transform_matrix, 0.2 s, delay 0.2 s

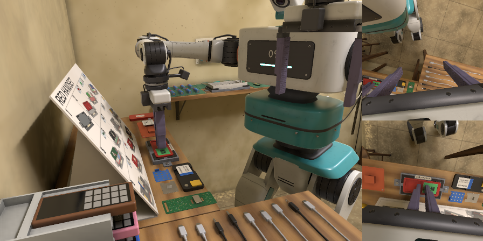R 431 -180 33, 0 0 -100, 39 92 0, 14. L 293 179 219, 0 0 -100, 0 100 0, 128. Base. Camera 819 423 358, -58 -74 -34, -78 62 -4
right matrix: -0.922 0.388 -0.001 0.431 0.388 0.922 0.002 -0.180 0.002 0.002 -1.000 0.033; gripper: 0.014
left matrix: -1.000 0.001 -0.001 0.293 0.001 1.000 -0.001 0.179 0.001 -0.001 -1.000 0.219; gripper: 0.128
base: 0.000 0.000 0.000

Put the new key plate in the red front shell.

right matrix: -0.921 0.389 0.000 0.403 0.389 0.921 0.002 -0.241 0.001 0.002 -1.000 0.046
left matrix: -1.000 0.001 0.000 0.293 0.001 1.000 -0.001 0.179 0.000 -0.001 -1.000 0.219
